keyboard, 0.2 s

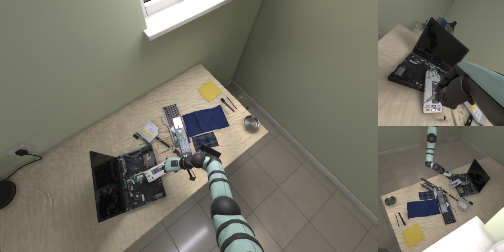R -121 916 92, -30 95 -4, -95 -30 -7, 0, tips 15 39 123, 21 53 125, 5 51 124, -12 43 55, -28 40 51. Base. Camera 1777, 0 93 38, 100 0 0

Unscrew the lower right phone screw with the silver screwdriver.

> a2 r1 s4 i5 q11 l1
